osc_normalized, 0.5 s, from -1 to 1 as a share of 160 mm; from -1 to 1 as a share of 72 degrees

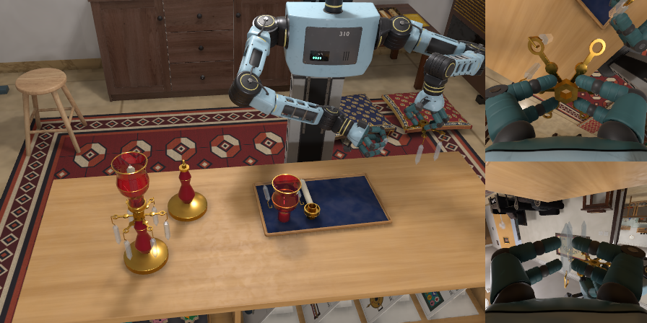R 425 166 163, 46 85 -25, -88 47 1, 12, tips 19 -13 108, 19 15 108, -19 14 108, -19 -13 109. L 398 279 231, 1 0 -100, -69 -73 -1, 21, tips 19 19 109, 19 -19 109, -19 -19 109, -19 19 109. Base. Camera 1699 -316 1118, -78 0 -62, 0 100 1

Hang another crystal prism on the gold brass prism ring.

[-0.045, 0.125, 0.116, 0.138, -0.046, 0.145, 0.86, 0.000, 0.000, 0.000, 0.000, 0.000, 0.000, 0.000, 0.000, 0.000, 0.000, 0.000, 0.000, 0.000, 0.000, 0.000, 0.000, 0.000, 0.000, 0.88, 0.000, 0.000, 0.000, 0.000, 0.000, 0.000, 0.000, 0.000, 0.000, 0.000, 0.000, 0.000, 0.000, 0.000, 0.000]
